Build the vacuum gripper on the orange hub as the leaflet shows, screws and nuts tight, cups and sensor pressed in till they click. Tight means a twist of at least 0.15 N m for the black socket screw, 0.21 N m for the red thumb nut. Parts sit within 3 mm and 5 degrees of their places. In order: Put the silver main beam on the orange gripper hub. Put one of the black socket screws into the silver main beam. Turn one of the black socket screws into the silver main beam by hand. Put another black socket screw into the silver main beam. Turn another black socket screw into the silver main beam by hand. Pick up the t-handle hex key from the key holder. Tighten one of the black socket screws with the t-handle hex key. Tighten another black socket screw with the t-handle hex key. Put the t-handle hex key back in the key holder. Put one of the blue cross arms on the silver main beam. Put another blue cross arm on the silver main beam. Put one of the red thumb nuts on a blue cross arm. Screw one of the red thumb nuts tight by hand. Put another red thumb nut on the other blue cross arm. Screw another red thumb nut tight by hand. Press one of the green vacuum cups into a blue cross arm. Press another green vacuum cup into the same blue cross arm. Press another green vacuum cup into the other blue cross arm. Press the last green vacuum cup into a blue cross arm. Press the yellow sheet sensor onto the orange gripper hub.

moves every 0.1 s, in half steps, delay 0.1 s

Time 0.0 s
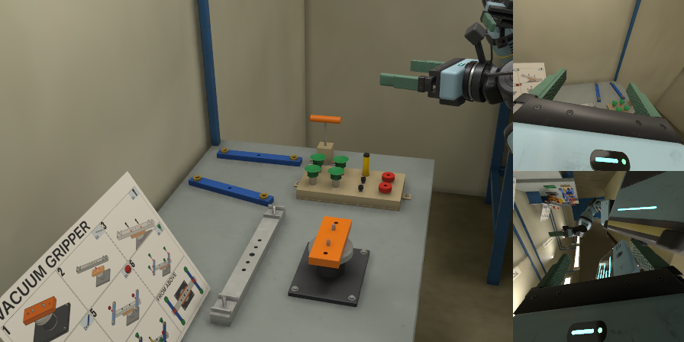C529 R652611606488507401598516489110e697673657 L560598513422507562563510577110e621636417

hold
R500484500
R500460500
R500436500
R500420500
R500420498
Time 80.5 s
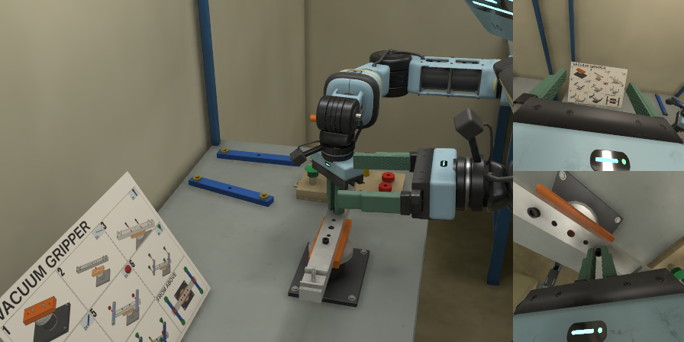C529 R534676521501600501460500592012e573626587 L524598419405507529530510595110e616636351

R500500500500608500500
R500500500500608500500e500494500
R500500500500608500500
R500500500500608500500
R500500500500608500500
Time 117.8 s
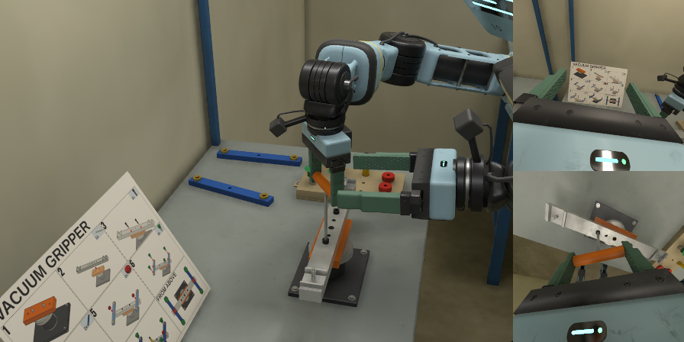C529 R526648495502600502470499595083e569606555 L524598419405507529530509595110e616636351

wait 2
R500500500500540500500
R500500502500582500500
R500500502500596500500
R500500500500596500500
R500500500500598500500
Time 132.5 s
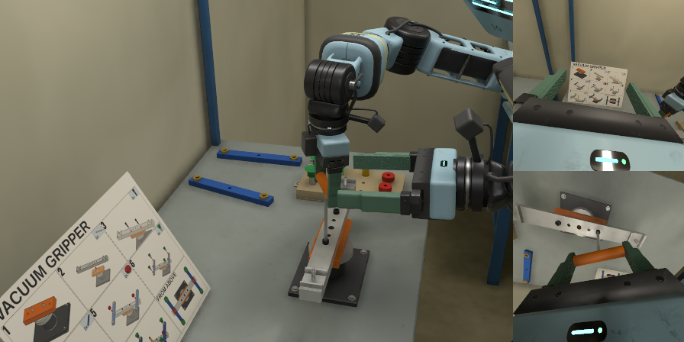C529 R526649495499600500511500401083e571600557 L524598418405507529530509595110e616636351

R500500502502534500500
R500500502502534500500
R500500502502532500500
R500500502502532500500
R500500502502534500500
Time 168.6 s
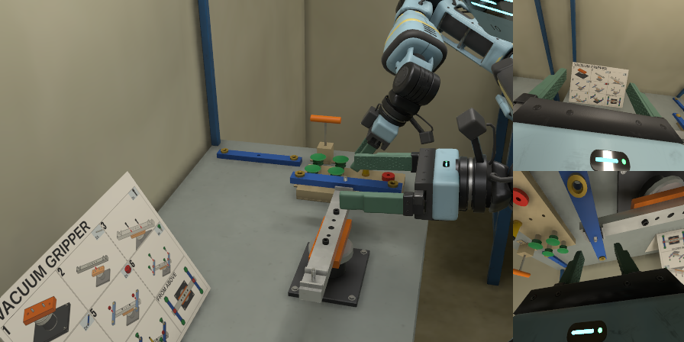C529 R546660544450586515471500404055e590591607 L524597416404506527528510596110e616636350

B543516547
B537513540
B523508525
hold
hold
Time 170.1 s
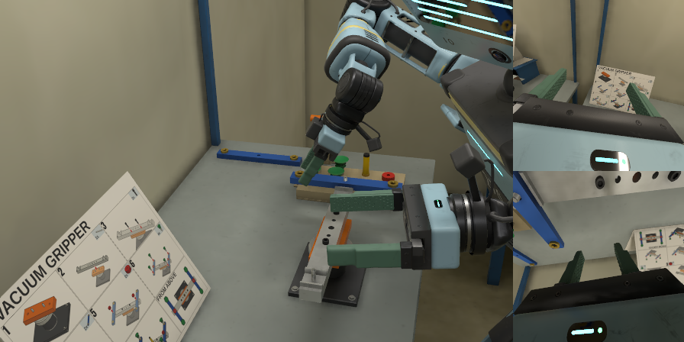C529 R517658532452587507484499401055e561593601 L516598392401507513514510599110e617636341

R485510599499504490500e563536567
R485516599497504488500e559552561
R483518599497504488500e555558555
R485522599497504488500
R485524599497504488500
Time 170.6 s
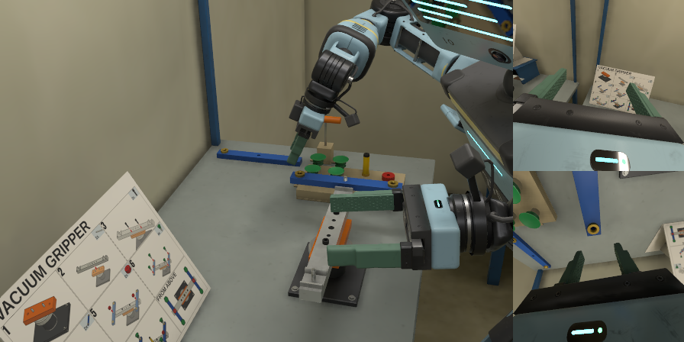C529 R513662560462592505481498402055e578606620 L516598392401507513514509599110e617636341

R485526597499504486500
R485528597499504486500
R485530597497504486500
R485532597497504486500
R485532595499504486500e510510504
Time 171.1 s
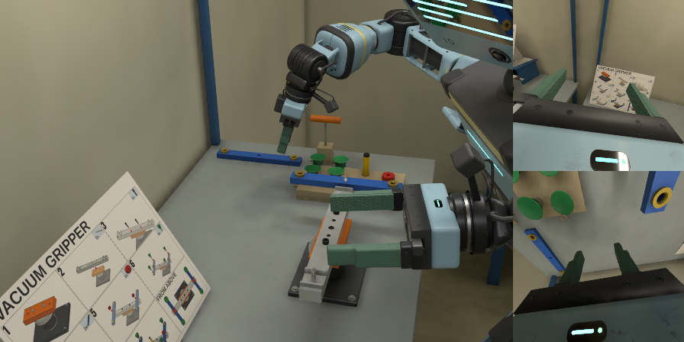C529 R510669587475597503478497403055e588615627 L516598392401507513514509599110e617636341

R485534595499506488500e504506502
R485536595499506488500e498506500
R487540593499504486500e488504495
R485542591499504488500
R485546591499504490500
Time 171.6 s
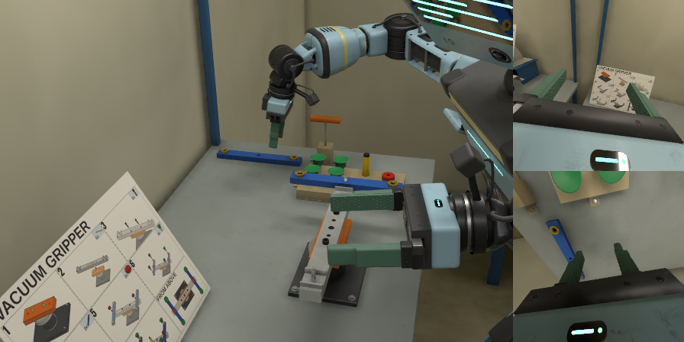C529 R506679613488599501473498404055e588617627 L516598392401507513514510599110e617636341

R486550587501502490500
R488554581501502490500
R491552564500502492500
R492546548500502496500
R495534530500502498500
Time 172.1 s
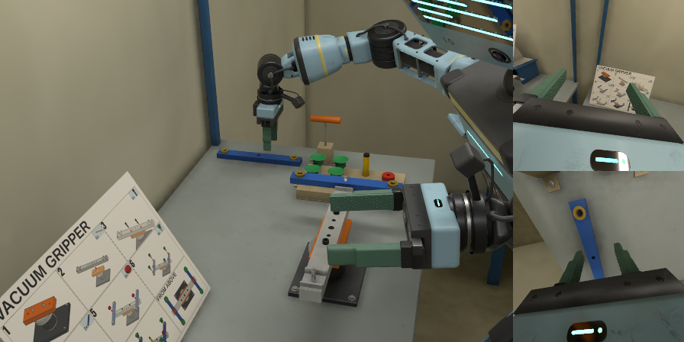C529 R503693635498600500471499404055e578621623 L516598392401507513514510599110e617636341

R497524516
hold
hold
R500500500
hold
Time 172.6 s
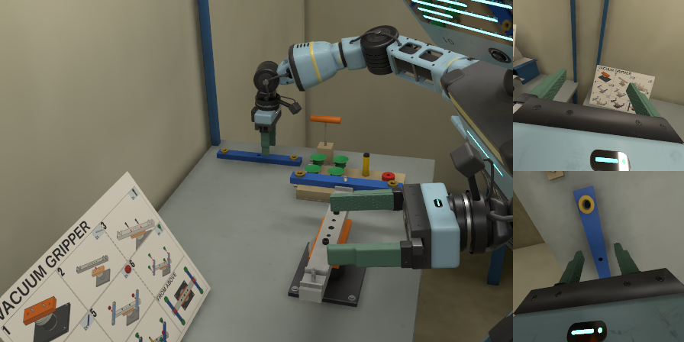C529 R502698639499600500470499405055e575623621 L516598392401507513514510599110e617636341

hold
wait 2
R510522499500502498500
R520542497
R516542499500502498500
R504528500
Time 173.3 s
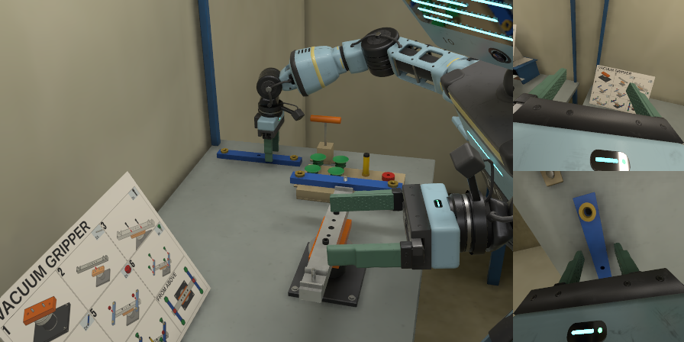C529 R505704639500600500469500405055e576625622 L516598392401507513514510599110e617636341

R498514498
hold
R500500500
R502500500500500500460
R500500502500500500460
R500500502500500500460e498492498
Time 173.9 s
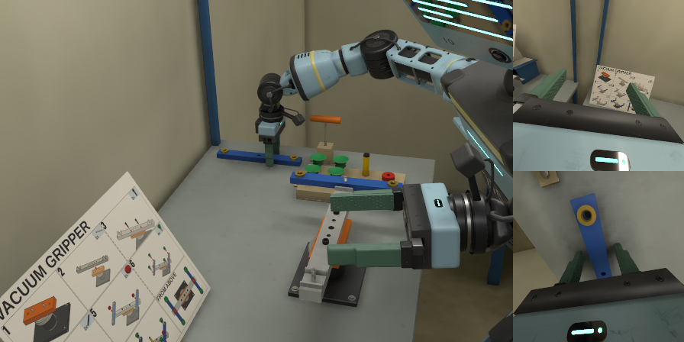C529 R505707638500600500469500405053e575626622 L516598392401507513514510599110e617636341

R500500500500500500461
hold
hold
hold
hold
R500468500
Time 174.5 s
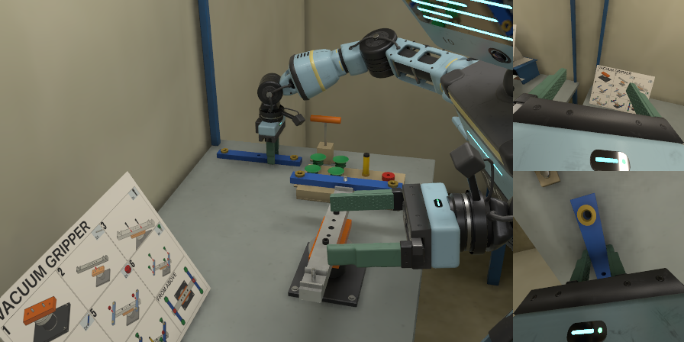C529 R505707639500600500469500405029e575625621 L516598392401507513514510599110e617636341

R500434500
R498406500
R500392500
R498384500
R500388500
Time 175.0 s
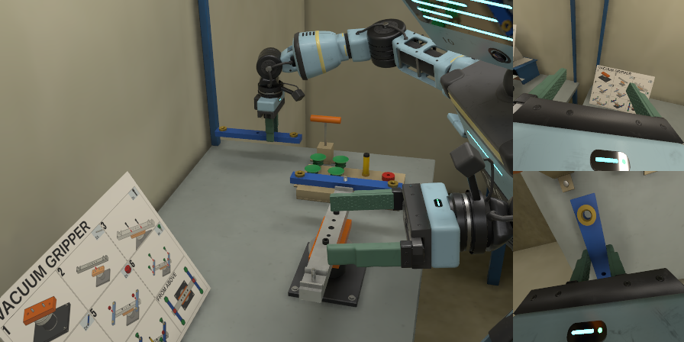C529 R505686639500600500469500405029e579620623 L516597392401507513514510599110e617636341

R500402500502500500500
R500420500e502472496
R498444500e500474494
R498464500e500484496
R500482500
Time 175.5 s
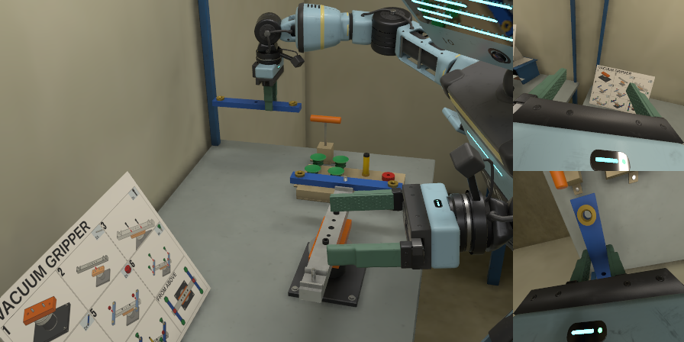C529 R505665639501600500469500405029e580612623 L516598392401507513514509599110e617636341

hold
hold
R500498498500500502500
hold
hold
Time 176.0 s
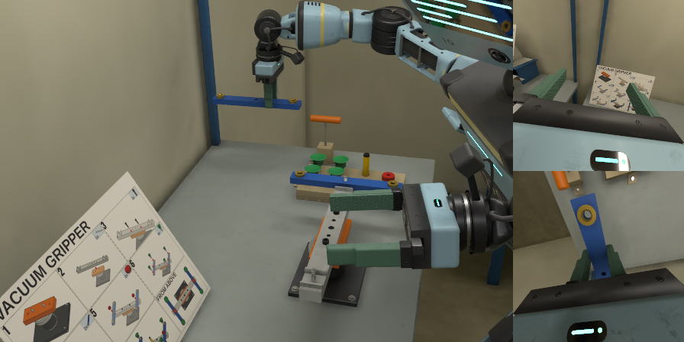C529 R505664639500600500469500405029e580611623 L516598392401507513514510599110e617636341

hold
B498502498
B496507494
B493513489
B491518485
B489522481
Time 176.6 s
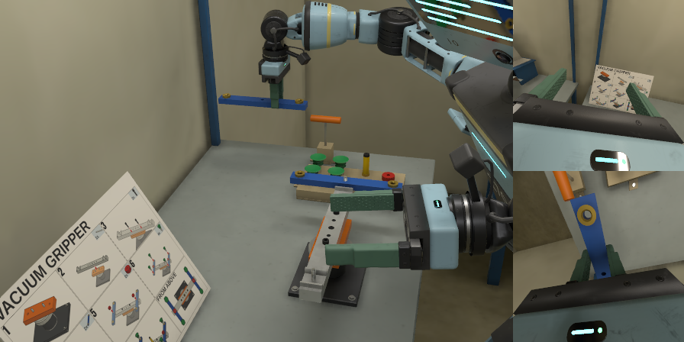C529 R511664638500600500466500406029e584611621 L515598392401507515516510598110e616636338

B487526477
B485529474
B483532472
R500496498 B482535470
B481537469
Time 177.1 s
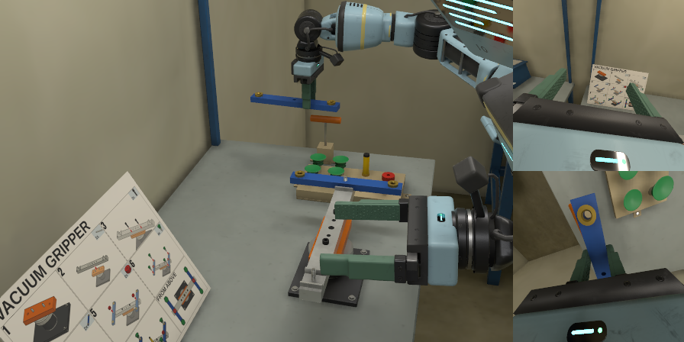C529 R534664633500600500458500409029e604611610 L515598387403507525525510596110e610636326

B481537468
B482537468
B482536469
B482535470
B483533472
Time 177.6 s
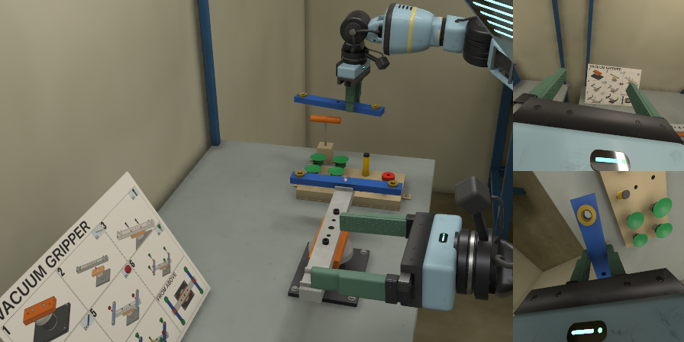C529 R559664625500600500448500415029e629611593 L514598383407507535536510593110e601636310

B485530474
B487526477
B489522480
B490518485
B493513489
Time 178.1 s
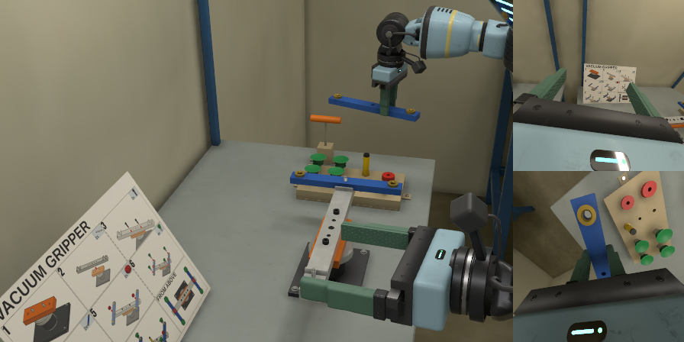C529 R582664615500600500440500420029e647611577 L513598378411507544545509589110e593636298

B496508493
hold
hold
hold
hold
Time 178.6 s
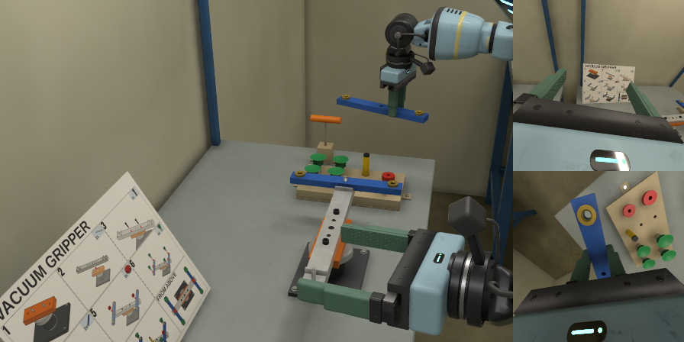C529 R585664613500600500438500421029e651611573 L512598378411507546546510588110e590636295

hold
hold
hold
hold
R489494471
R477490441500498500500
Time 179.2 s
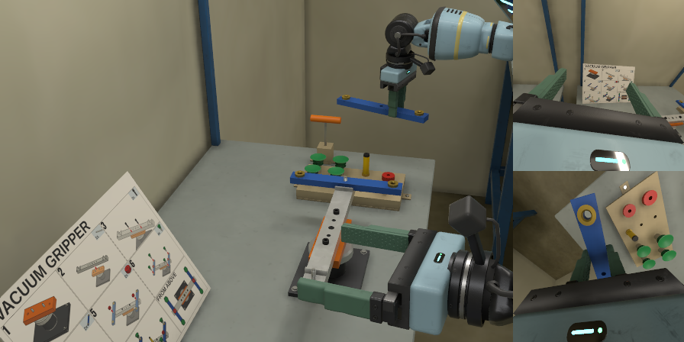C529 R585664613500600500438500421029e651611573 L512598378411507546546510588110e590636295

R468490416500494500500
R463492404500494502500
R461494400500494502500
R461494398500494502500e482482495
R461496398500494500500
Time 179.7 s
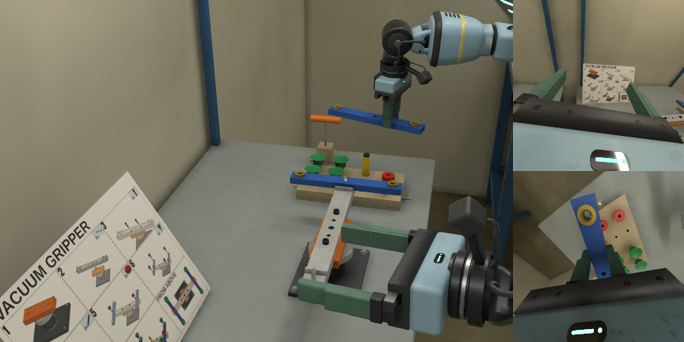C529 R577662592500600500442500419029e651610573 L512598378411507546546510588110e590636295

R459496398500494500500
R459498398498494500500
R459498398498492502500
R461498398500492502500e455480484
R461498398500492502500e449478479
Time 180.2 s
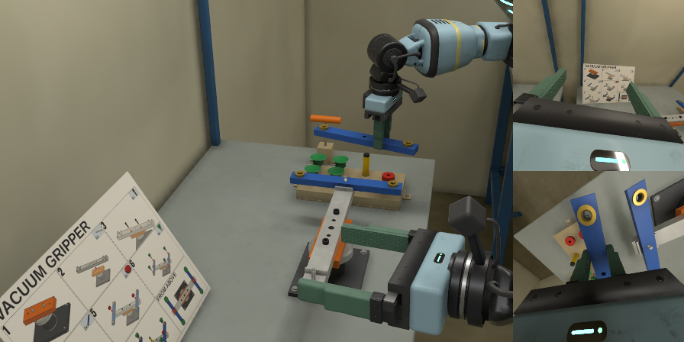C529 R565662564500600500447500415029e642606570 L512598378411507546546510588110e590636295

R461498398500492502500e441480475
R461500400500492500500e439482471
R459498400500492502500e436484467
R461500400500492502500e436484463
R461498398500492502500
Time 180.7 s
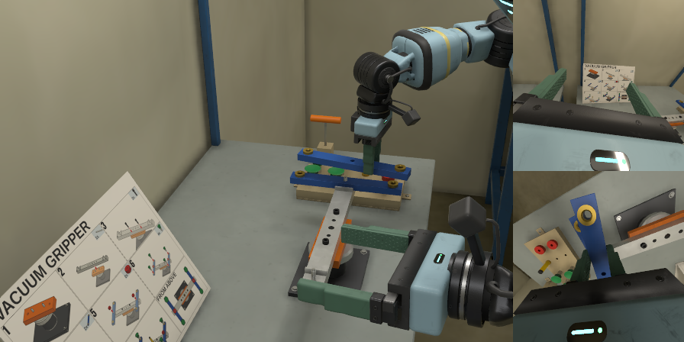C529 R555662536500600500453500412029e626601563 L512598378411507546546509588110e590636295

R461502398500492500500
R459502400500492502500
R459500400500492502500
R461502400500492502500e435494437
R459502400500494502500e441492433
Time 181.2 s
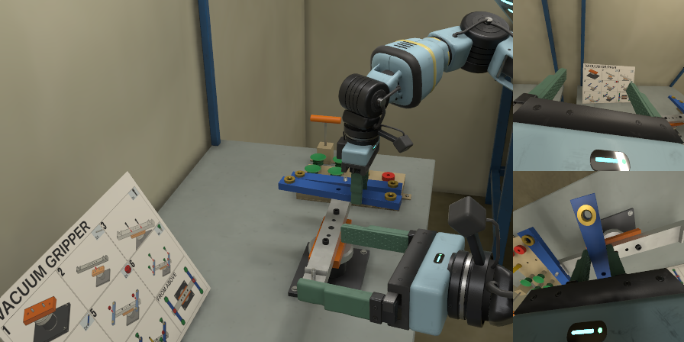C529 R543663509500600500460500408029e608599550 L512598378411507546546510588110e590636295

R461504400500494502500e442496427
R461504400500494502500
R459504400500494502500
R461504404500494502500
R466508416
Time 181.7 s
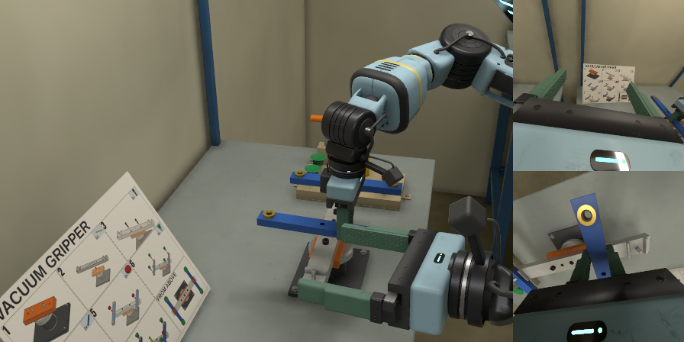C529 R532664481500600500465500406029e592599529 L512598378411507546546510588110e590636295

R473508433500496502500
R482506453
R489504471
R495502488
R498500498
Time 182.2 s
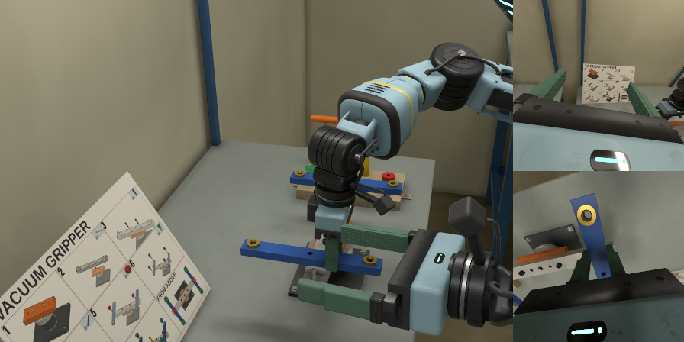C529 R526667465500600500468500405029e584602514 L512598378411507546546510588110e590636295

hold
hold
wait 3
R502500500
R504502498
R506506498500498500500
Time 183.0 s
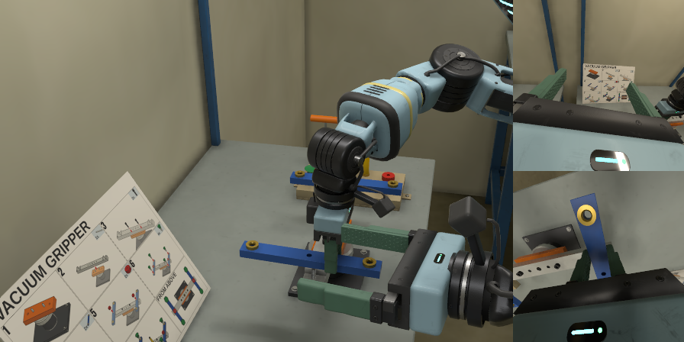C529 R526667464499600500468500405029e584603514 L512598378411507546546510588110e590636295

R508506498
R508506500500498500500
R504508500
R502510500
R500508498
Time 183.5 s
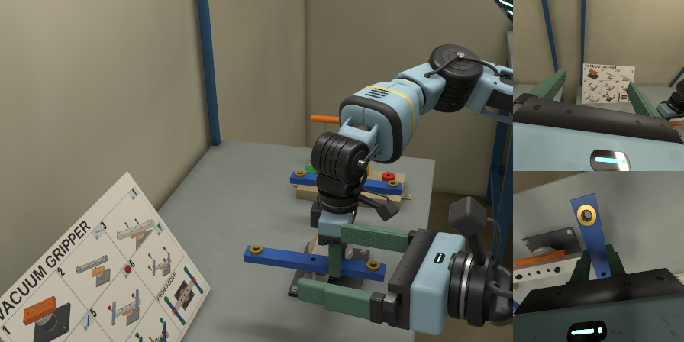C529 R528669464500600500469500405029e584603515 L512598378411507546546510588110e590636295

R500508500500500500500
R500508500
R500508500
R500508500
R500508500
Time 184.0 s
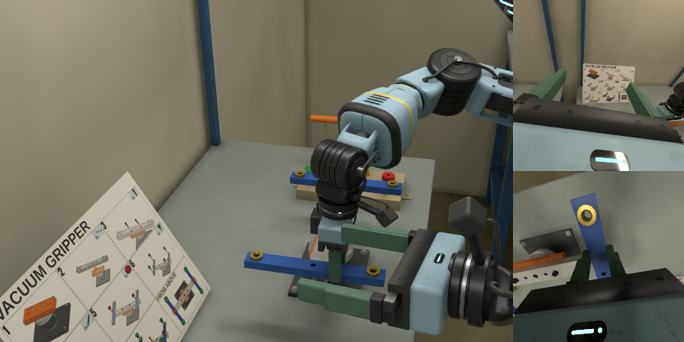C529 R528672464500600500469500405029e584605515 L512598378411507546546510588110e590636295

R500508500
R500510500
R500510500
R500508500
R500508500
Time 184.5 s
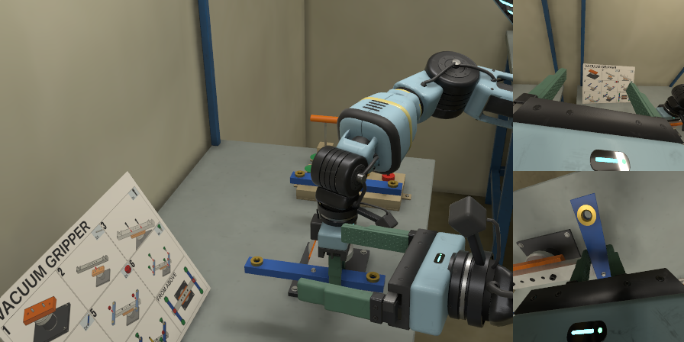C529 R528676464500600500470500405029e584607515 L512598378411507546546510588110e590636295

R500508500
R500498500
hold
hold
hold
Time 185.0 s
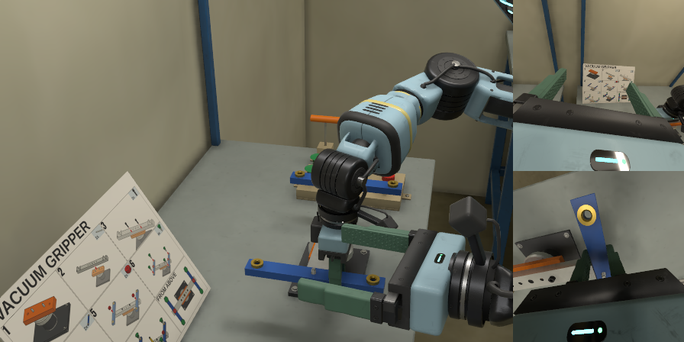C529 R528677464500600500469500405029e583607515 L512598378411507546546510588110e590636295

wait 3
R500498500500502500500
hold
R500500500500500500526
hold
hold
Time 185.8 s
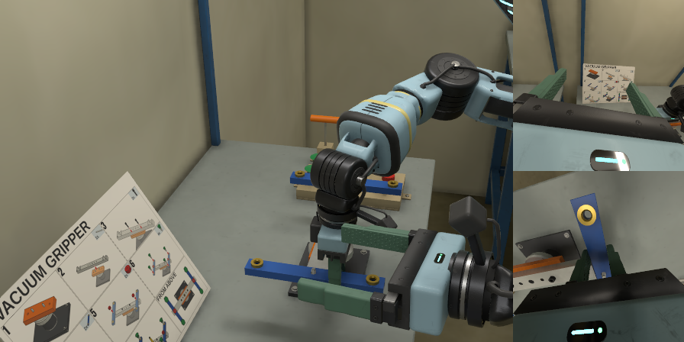C529 R528676464501600500469500405038e583607515 L512598378411507546546510588110e590636295

hold
hold
hold
R500496500
R502474502
R503452510500498500500
